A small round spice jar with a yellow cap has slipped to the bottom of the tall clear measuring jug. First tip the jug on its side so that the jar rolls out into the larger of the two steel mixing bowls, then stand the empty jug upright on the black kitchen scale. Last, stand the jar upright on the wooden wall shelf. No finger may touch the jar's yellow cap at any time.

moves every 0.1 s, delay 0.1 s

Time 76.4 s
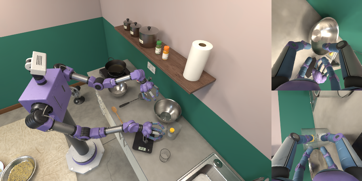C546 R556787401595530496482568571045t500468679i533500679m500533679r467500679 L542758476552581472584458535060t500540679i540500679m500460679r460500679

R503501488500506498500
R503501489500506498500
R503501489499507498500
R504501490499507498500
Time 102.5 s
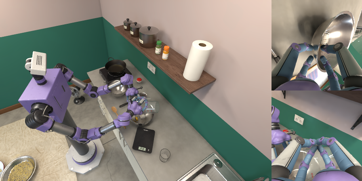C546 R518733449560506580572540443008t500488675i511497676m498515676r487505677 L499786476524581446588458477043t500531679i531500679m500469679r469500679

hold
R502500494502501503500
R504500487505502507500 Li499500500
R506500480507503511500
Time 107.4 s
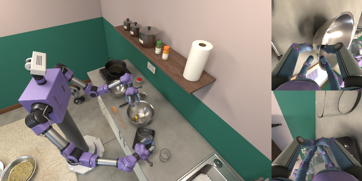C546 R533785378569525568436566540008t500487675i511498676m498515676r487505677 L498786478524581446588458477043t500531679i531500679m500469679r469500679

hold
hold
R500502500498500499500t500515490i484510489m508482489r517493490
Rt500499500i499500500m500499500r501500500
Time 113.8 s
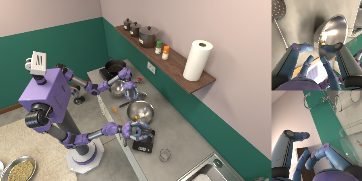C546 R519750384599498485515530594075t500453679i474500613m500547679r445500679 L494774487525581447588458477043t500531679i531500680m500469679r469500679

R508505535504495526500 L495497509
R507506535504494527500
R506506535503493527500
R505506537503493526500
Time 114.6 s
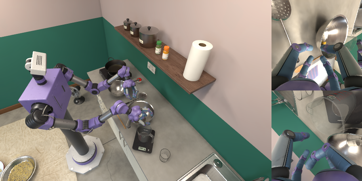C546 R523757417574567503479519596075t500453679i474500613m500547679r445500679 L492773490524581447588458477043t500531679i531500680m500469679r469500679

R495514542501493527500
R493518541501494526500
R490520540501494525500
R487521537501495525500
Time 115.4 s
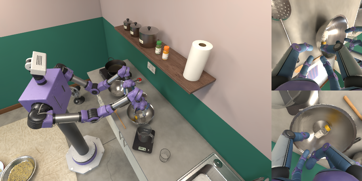C546 R513773449514598511459495591075t500453679i474500613m500547679r445500679 L492773490524581447588458477043t500531679i531500680m500469679r469500679

R495505508
R499502502500500502500
hold
R500500500
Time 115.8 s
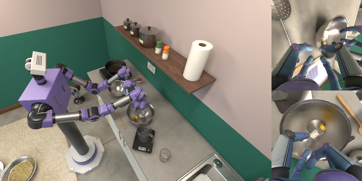C546 R511775452506599512459492591075t500453679i474500613m500547679r445500679 L492773490524581446588458477043t500531679i531500680m500469679r469500679

Rr509500500
Rr507500502
Rr507500502
Rr515500495
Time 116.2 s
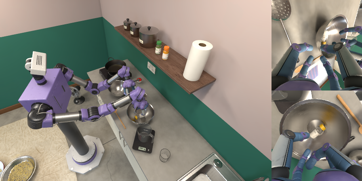C546 R510775452506599512459492591075t500453679i474500613m500547679r451500680 L492773490524581446588458477043t500531679i531500680m500469679r469500679

Rr515500495
Rr515500495
Rr515500494
Rr514500493
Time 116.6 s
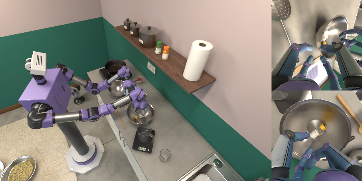C546 R510775452506599512459492591075t500453679i474500613m500547679r466500675 L492773490524581446588458477043t500531679i531500680m500469679r469500679

Rr514500493
Rr513500492
Rr513500492
Rr513500491
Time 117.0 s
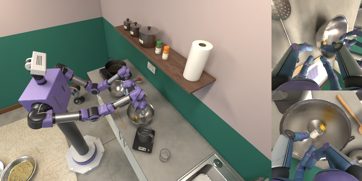C546 R510775452506599512459492591074t500453679i474500613m500547679r483500666 L492773490524581446588458477043t500531679i531500680m500469679r469500679

Rr512500491
R500501500r511500490
R501509501r511500490
R502518502501501499500r510500489
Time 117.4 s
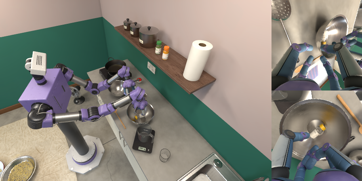C546 R511776452506599512459492591074t500453679i474500613m500547679r499500653 L492773490524581446588458477043t500531679i531500680m500469679r469500679

R502525502r510500489
R502526502501501499500r509500490
R502526502r508500492
R502524502501502500500r508500492
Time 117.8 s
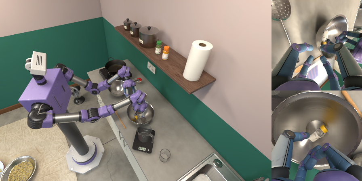C546 R511786453507599513460491591074t500453679i474500612m500547679r507500645 L492773490524581446588458477043t500531679i531500680m500469679r469500679

R501521502r508500492
R501520501500501499500r508500491
R501518501r508500491
R501515501r507500491
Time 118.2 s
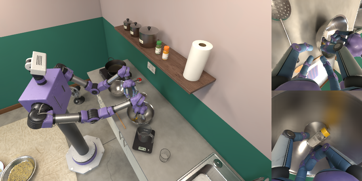C546 R512796454507599513461490592074t500453679i473500611m500547679r514500640 L492773490524581446588458477043t500531679i531500680m500469679r469500679

R500514501r507500490
R500514501r507500490
R500513501
R501511500r507500489
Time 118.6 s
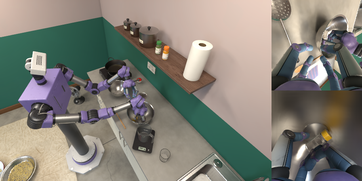C546 R512801454507599513461491592074t500453679i473500611m500547679r515500640 L492773490524581446588458477043t500531679i531500680m500469679r469500679

R500507500r507500489
hold
R500500501
Rr507500489
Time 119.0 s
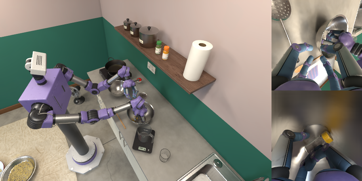C546 R512804454508599513461491592074t500453679i473500610m500547679r515500640 L492773490524581446588458477043t500531679i531500680m500469679r469500679

Rt500510500m500491500
Rt500513501m500493502
Rt500513500m500493502
Rm500493501
Rm500493501
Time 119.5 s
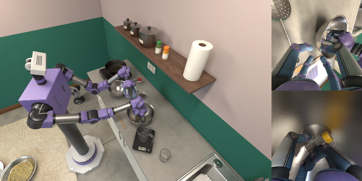C546 R512804454508599513461491592057t500465679i473500610m500541681r515500640 L492773490524581446588458477043t500531679i531500680m500469679r469500679

Rm500493501
Rt500502499m500493501
Rt500503498m500493501
Rt500504497m500493500
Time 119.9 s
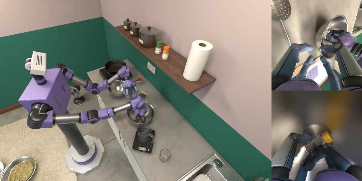C546 R512804454508599513461491592046t500468679i473500610m500533682r515500640 L492773490524581446588458477043t500531679i531500680m500469679r469500679

Rm500493500
Rt500504497m500493500
Rt500504496m500493500
Rt500505496
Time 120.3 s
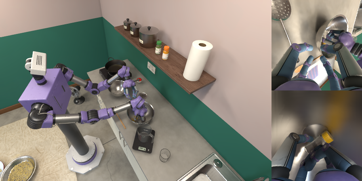C546 R512804455508599513461491592038t500471676i473500610m500529684r515500640 L492773490524581446588458477043t500531679i531500680m500469679r469500679

R500499500t500504496m501493500 Lt500504500i504500500m500496500r496500500
R500493499t500500498m501492499
R500486499t500494500 Lr497500500
R500481499
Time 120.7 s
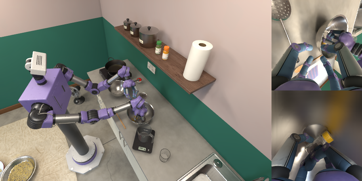C546 R512803454508599513461491592037t500472673i473500610m501529686r515500640 L492773490524581446588458477048t500534679i533500679m500467679r466500679

R499479499
R499477498
R499476498t500499500m500497500
R500471498502503501500m500498500
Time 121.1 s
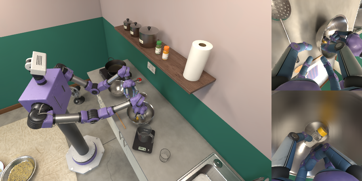C546 R512794454508599513462491592035t500467674i473500610m501522684r515500640 L492773490524581446588458477051t500535679i535500680m500465679r465500679

R502465498505506501500
R505459498508510502500t500499500
R507456499511513502500
R509455499513516503500
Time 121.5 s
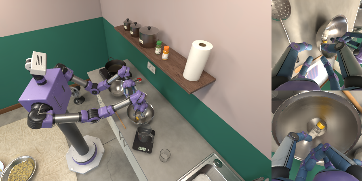C546 R513780453508598519470484594035t500466674i473500610m501520684r515500640 L492773490524581446588458477051t500535679i535500680m500465679r465500679

R509458499514518504500
R509461500515518504500
R508463500515518504500
R508463499515518504500
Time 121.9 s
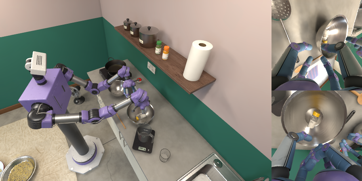C546 R517761454511593536495464593035t500465674i473500610m501520684r515500640 L492773490524581446588458477051t500535679i535500680m500465679r465500679

R508463499515517504500
R507464499515517505500
R507464499515517505500
R507464498515517505500
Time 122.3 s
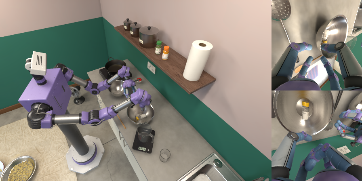C546 R520743454518583553525444579035t500465674i473500610m501520684r515500640 L492773490524581446588458477051t500535679i535500680m500465679r465500679

R507464499516517505500
R506464499516517506500
R506464498515517506500 L501500499
R506463498515517506500 L504501494
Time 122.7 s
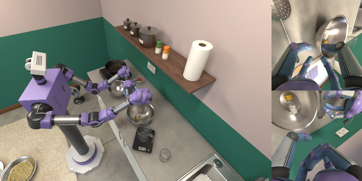C546 R523729454525573564545433559035t500465674i473500610m501520684r515500640 L492773490524581446588458477051t500535679i535500680m500465679r465500679

R506463498516517506500 L508503487500499500500
R505463498516516506500 L509504483
R505463498516516506500 L509506484
R505463498516516506500 L508509487500499500500
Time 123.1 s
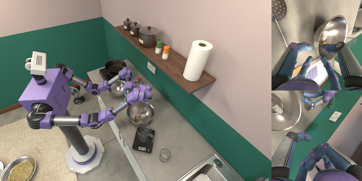C546 R526712453536560571563428529035t500465674i473500610m501520684r515500640 L495774485524581447588459478051t500535679i535500680m500465679r465500679

R505464497516516506500 L506512490
R505463497516516506500 L504513492
R504463498516516506500 L503513494
R504463498516515506500 L502513496
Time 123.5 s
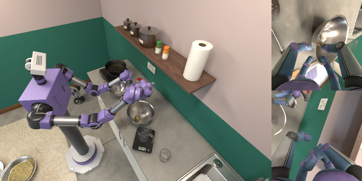C546 R529694452550546574574433492035t500465674i473500610m501520684r515500640 L498779480525581447589459478051t500535679i535500680m500465679r465500679

R505463497516515506500 L502513497
R505463497517516506500r507500489 L501513497
R505463497517516506500 L501512498
R505464498517515506500 L501507498
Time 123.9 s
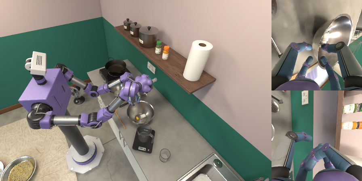C546 R531679451561535571575444464035t500465674i473500610m501520684r515500640 L498784479525581447588459478051t500535679i535500680m500465679r465500679

R505464498517515506500
R505465498517515505500 L500500500
R506465499517515505500
R509468500518515505500
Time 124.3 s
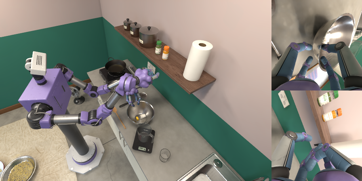C546 R534663450573524564568464436035t500465674i473500610m501520684r515500640 L499786479525581447588459478051t500535679i535500680m500465679r465500679

R510469501517514505500
R511475502516512504500
R512479504514511503500
R512487505511509502500
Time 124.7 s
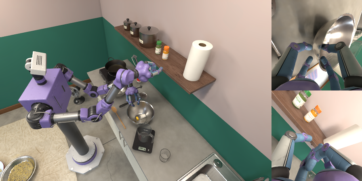C546 R538650449583516554556488418035t500465674i473500610m501520684r515500640 L499786479525581447588459478051t500535679i535500680m500465679r465500679

R510490504508507501500
R506496502504504501500
hold
R500500500
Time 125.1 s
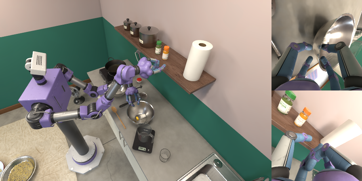C546 R542645451587512547548500412035t500465674i473500610m501520684r515500640 L499786479525581447588459479051t500535679i535500680m500465679r465500679

R500500500
Rt500498501m499507501
Rt500492503
Rt500493502m499507501
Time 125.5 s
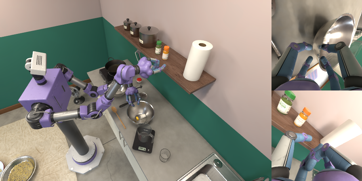C546 R542645451587512547547500412039t500464674i473500610m500522685r515500640 L499786479525581447588459479051t500535679i535500680m500465679r465500679

Rm500507501
Rt500498500m500507500
Rm500507500
Rm500507500
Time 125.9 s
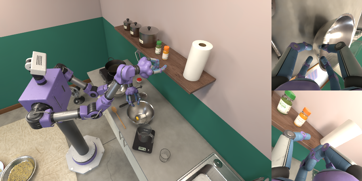C546 R542645451587512547547500412053t500457676i473500610m500530685r515500640 L499786479525581447588459479051t500535679i535500680m500465679r465500679

Rm500507500
Rm500507500
Rm500507499
Rm500507499
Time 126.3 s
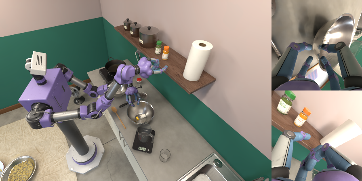C546 R542645451587512547547500412062t500457676i473500610m500538685r515500640 L499786479525581447588459479051t500535679i535500680m500465679r465500679

Rm500507499
Rm500507499
R500501500m500507499
R498506499497497499500m500507499
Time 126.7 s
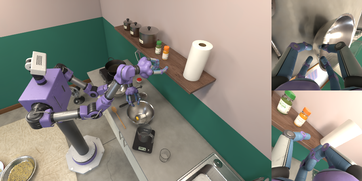C546 R542645451587512547547500412069t500457676i473500610m500546684r515500640 L499786479525581447588459479051t500535679i535500680m500465679r465500679

R495513499493495498500m500506498
R492520498489492497500t500499501m500503498
R490524498486489496500t500497502m500500498 L500499500
R489529497484487495500t500496503m500497498 L499494501
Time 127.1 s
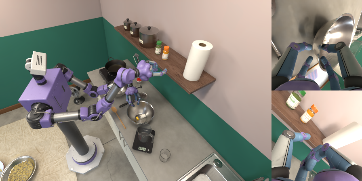C546 R540652451584515553555487417076t500456677i473500610m500552682r515500640 L499786479525581447588459479051t500535679i535500680m500465679r465500679

R489534497482486494500t500497502m500496498 L498487503
R489536499480484493500m500497498 L498484505
R491537499480484493500 L498484505
R492538499480483494500 L497484506
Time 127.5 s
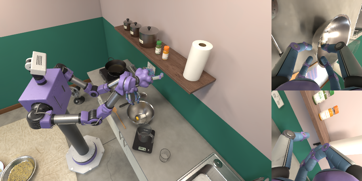C546 R534668450572524565568458440075t500453679i473500610m500548679r515500640 L498780480525581447588459479051t500535679i535500680m500465679r465500679

R493538501481483494500 L495484509
R494538501481483493500 L493486514
R495539502481483493500 L491490517500500500500
R496539502481483494500 L491493517
